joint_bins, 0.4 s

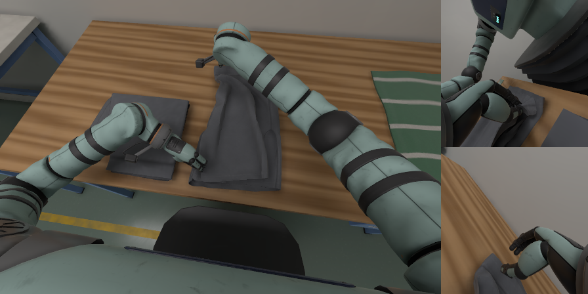R joints 73 6 -43 65 32 -75 68, 657 95 891, 26 8 -96, 93 24 28, 29, tips 12 19 105, 18 60 105, 3 60 106. L joints 21 51 -27 126 122 -80 -37, 298 107 830, -10 -36 -93, 24 90 -37, 0, tips 14 -38 103, 18 -49 106, 4 -44 104. Torso joints 204. Base. Head 8 55. Camera 151 12 1302, 41 8 -91, 14 -99 -2

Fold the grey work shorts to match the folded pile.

118 150 141 161 161 80 139 123 128 126 128 128 131 128 128 131 128 128 128 128 128 128 128 128 0 128 128 128 128 128 128 128 128 128 128 128 128 128 128 128
